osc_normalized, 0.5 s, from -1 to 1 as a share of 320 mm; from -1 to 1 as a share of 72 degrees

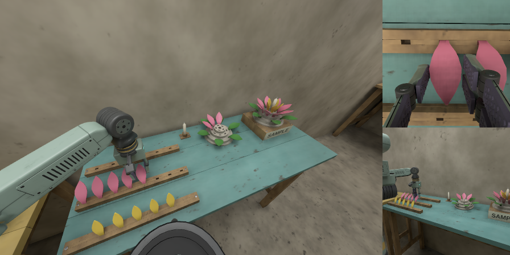R 549 111 891, 0 0 -100, -12 99 0, 40. Base. Camera 238 -20 1349, 74 -18 -65, -24 -97 0

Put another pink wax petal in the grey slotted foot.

[0.000, -0.001, 0.002, 0.000, 0.000, 0.000, 0.42, 0.000, 0.000, 0.000]
